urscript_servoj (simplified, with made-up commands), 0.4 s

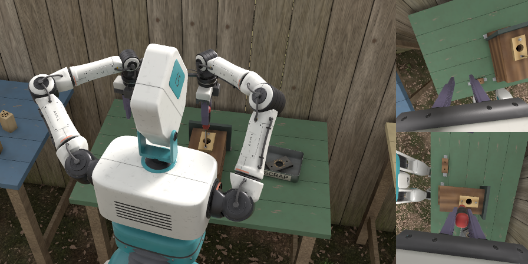R joints 130 6 -120 75 -45 81 140, 479 -20 295, 0 0 -100, 100 7 0, 29. L joints 118 50 -104 101 -72 94 50, 450 249 257, 0 0 -100, 0 -100 0, 46. Torso joints 330. Base. Camera -804 -384 1489, 69 21 -69, 30 -95 0
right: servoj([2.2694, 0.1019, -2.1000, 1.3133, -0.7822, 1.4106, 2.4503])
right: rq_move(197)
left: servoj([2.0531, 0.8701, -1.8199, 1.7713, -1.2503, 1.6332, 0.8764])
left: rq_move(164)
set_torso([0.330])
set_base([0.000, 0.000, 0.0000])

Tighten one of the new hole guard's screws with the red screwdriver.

right: servoj([2.2782, 0.1035, -2.0885, 1.3030, -0.7795, 1.4306, 2.4247])
right: rq_move(255)
left: servoj([2.0540, 0.8708, -1.8196, 1.7728, -1.2499, 1.6335, 0.8773])
set_base([0.000, 0.000, -0.0003])
